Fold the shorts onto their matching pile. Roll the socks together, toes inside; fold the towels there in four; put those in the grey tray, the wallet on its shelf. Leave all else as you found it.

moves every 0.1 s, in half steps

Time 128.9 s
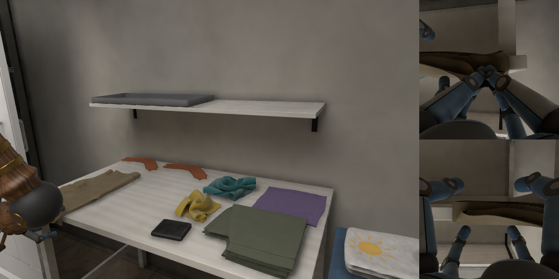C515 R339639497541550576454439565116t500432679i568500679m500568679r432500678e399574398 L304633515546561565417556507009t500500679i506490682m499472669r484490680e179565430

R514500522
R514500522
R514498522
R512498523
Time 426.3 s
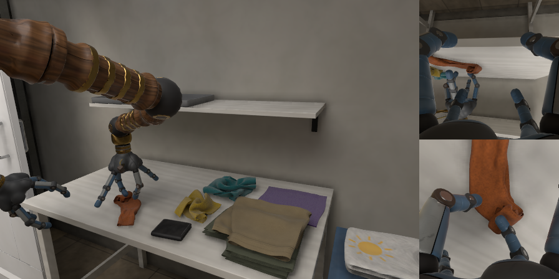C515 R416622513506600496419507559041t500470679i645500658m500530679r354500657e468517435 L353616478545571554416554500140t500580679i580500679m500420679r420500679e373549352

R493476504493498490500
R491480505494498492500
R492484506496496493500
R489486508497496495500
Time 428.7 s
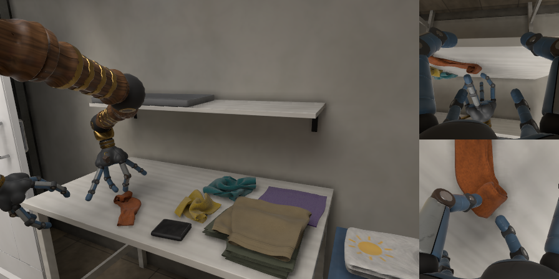C515 R404621522521597486419525552041t500470679i645500658m500530679r354500657e441515449 L353616478545571554416554500140t500580679i580500679m500420679r420500679e373549352

R496512502
R497514499499500498500
R499516498499500498500
R499516498
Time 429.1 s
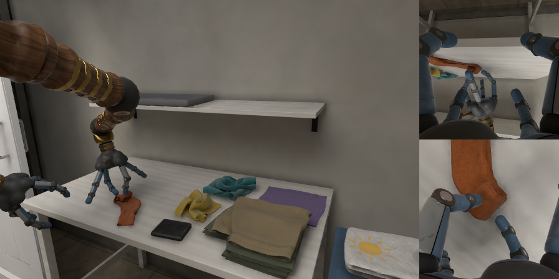C515 R403624523523596485419527552041t500470679i645500658m500530679r354500657e437517450 L353616478545571554416554500140t500580679i580500679m500420679r420500679e373549352

R499514498501500497500
R499514498
R501512497
hold
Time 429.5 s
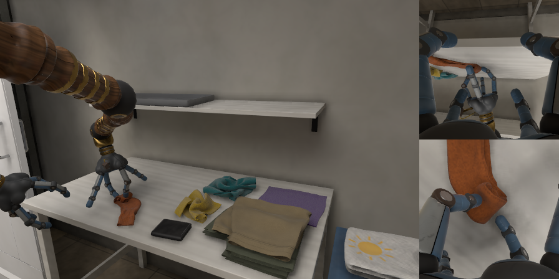C515 R403628523524596485419528552041t500470679i645500658m500530679r354500657e435519450 L353616478545571554416554500140t500580679i580500679m500420679r420500679e373549352

R499500498
hold
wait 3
R501500497
hold
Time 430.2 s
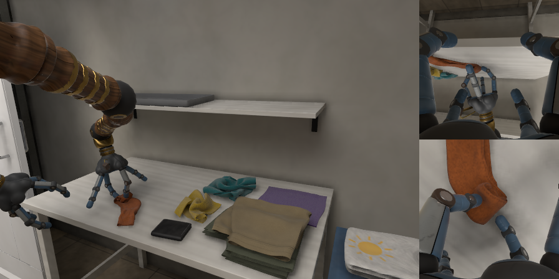C515 R403628523524596485419528552041t500470679i645500658m500530679r354500657e435519450 L353616478545571554416554500140t500580679i580500679m500420679r420500679e373549352

hold
R499500498
hold
R498500496
hold
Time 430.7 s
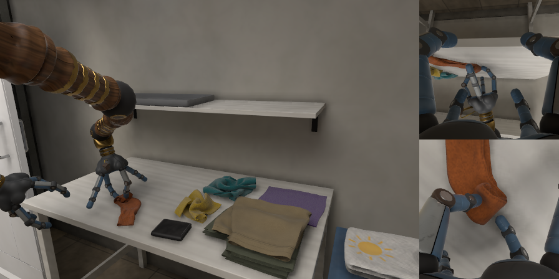C515 R403628523524596485419528552041t500470679i645500658m500530679r354500657e434520450 L353616478545571554416554500140t500580679i580500679m500420679r420500679e373549352

hold
hold
R501500497
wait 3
R499500498
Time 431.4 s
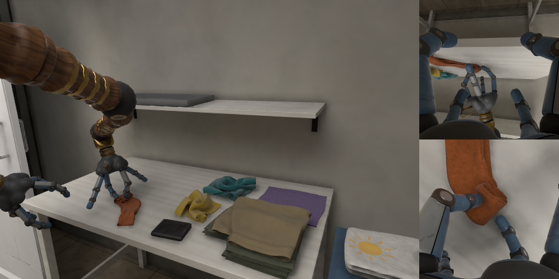C515 R404629522524596485419528552041t500470679i645500658m500530679r354500657e435520449 L353616478545571554416554500140t500580679i580500679m500420679r420500679e373549352

hold
hold
hold
Rt500504500m500496500
Rt500505500
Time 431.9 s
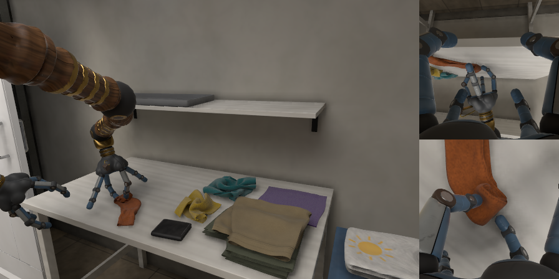C515 R404629522524596485419528552037t500472679i645500658m500529679r354500657e434520449 L353616478545571554416554500140t500580679i580500679m500420679r420500679e373549352

R501498497497500499500t500505500m500495500
Rt500505500m500495500
R499500498498500496500t500505500m500495500
R498500496497500495500t500505500m500495500
